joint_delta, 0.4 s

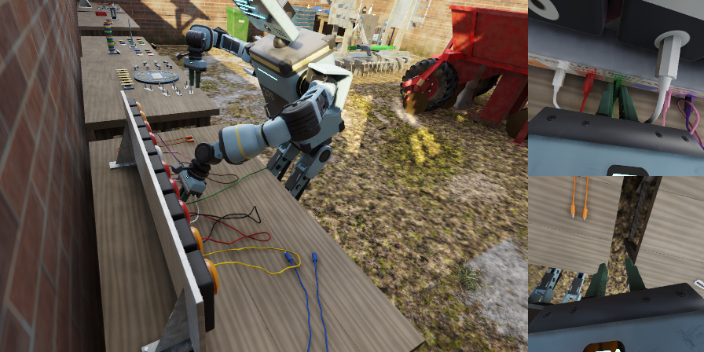R joints 135 74 -97 129 -81 92 -149, 385 -322 226, 8 2 -100, 42 -91 1, 32. L joints 120 46 -123 88 -120 39 -117, 649 323 40, 55 0 -83, 0 -100 0, 12. Torso joints 425. Base. Camera 787 1077 686, -43 -70 -57, -88 47 9

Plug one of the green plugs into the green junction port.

R500501500500500500499500 L500501501503495498503488 B500500500
